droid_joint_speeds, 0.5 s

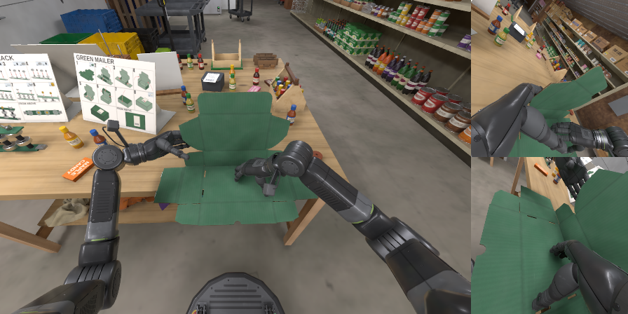R joints 39 30 -45 113 51 -77 -1, 423 -55 858, 0 -1 -100, 55 84 -1, 96, tips 15 -12 123, 21 105 124, 4 106 125, -13 107 122, -28 104 102. L joints 20 18 6 102 83 -72 40, 487 139 994, -12 -98 -12, -98 11 15, 96, tips 15 12 123, 21 -105 124, 4 -107 125, -13 -107 122, -28 -104 102. Torso joints 291. Base. Head 0 46. Camera 92 0 1380, 67 0 -75, 0 -100 0

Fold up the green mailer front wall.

[0.00, 0.00, 0.00, 0.00, 0.00, 0.00, 0.00, 0.00, 0.000, 0.000, 0.000, 0.000, 0.000, 0.000, 0.000, 0.000, 0.000, 0.000, 0.000, 0.000, 0.000, 0.000, 0.000, -0.46, -0.12, 0.18, 0.31, 0.21, 0.12, -0.66, 0.00, 0.000, 0.000, 0.000, 0.000, 0.010, 0.002, 0.000, 0.000, 0.000, 0.000, 0.000, 0.000, 0.000, 0.000, 0.000, 0.000, 0.000, 0.000, 0.000, 0.00, 0.00]
